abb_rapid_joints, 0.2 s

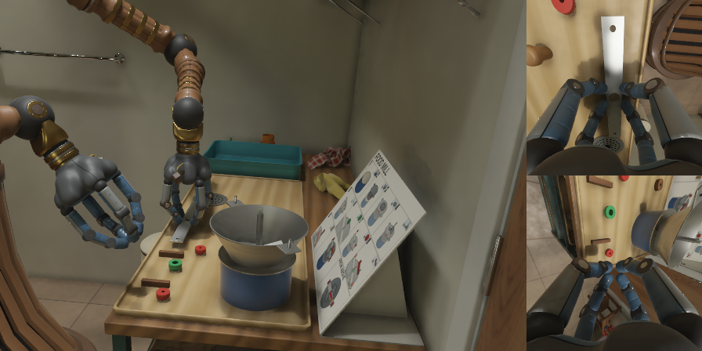R joints 79 51 -129 133 5 -73 102, 545 -166 935, 61 10 -78, 68 -56 46, 16, tips 0 -17 178, 18 0 179, 0 18 179, -17 1 179. L joints 50 65 -117 108 -124 75 -57, 539 165 842, 0 0 -100, -60 -80 0, 35, tips 0 26 179, 28 -3 179, 2 -28 178, -28 3 178. Torso joints 485. Base. Camera 958 -901 1337, -19 93 -31, 97 22 6
T_ROB_R: MoveAbsJ [79.1,51.2,-128.6,132.7,4.5,-73.1,102.2], vmax, fine, tool0;
T_ROB_R: g_MoveTo 15.6;
T_ROB_R: Set_thumb [0.0,-17.4,178.4];
T_ROB_R: Set_index [17.6,-0.3,178.8];
T_ROB_R: Set_middle [-0.1,17.9,179.1];
T_ROB_R: Set_ring [-17.5,0.5,178.8];
T_ROB_L: MoveAbsJ [49.7,65.1,-117.4,108.4,-123.8,74.6,-57.2], vmax, fine, tool0;
T_ROB_L: g_MoveTo 35.0;
T_ROB_L: Set_thumb [0.0,26.3,178.6];
T_ROB_L: Set_index [28.3,-2.6,178.8];
T_ROB_L: Set_middle [1.8,-28.3,178.4];
T_ROB_L: Set_ring [-27.9,2.7,178.1];
Set_torso [485.1];
Set_base [0.0,0.0,0.0];

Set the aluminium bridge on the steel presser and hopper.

T_ROB_R: MoveAbsJ [79.2,51.2,-128.7,132.7,4.5,-73.1,102.2], vmax, fine, tool0;
T_ROB_R: Set_thumb [0.0,-17.2,178.3];
T_ROB_R: Set_middle [-0.2,17.8,179.1];
T_ROB_R: Set_ring [-18.2,0.3,179.6];
T_ROB_L: MoveAbsJ [49.0,67.4,-113.6,111.8,-120.5,78.3,-52.5], vmax, fine, tool0;
T_ROB_L: g_MoveTo 20.3;
T_ROB_L: Set_thumb [0.0,22.4,177.2];
T_ROB_L: Set_index [20.8,0.4,175.1];
T_ROB_L: Set_middle [-0.4,-22.3,175.9];
T_ROB_L: Set_ring [-22.4,0.0,176.1];
Set_base [0.1,0.0,0.0];
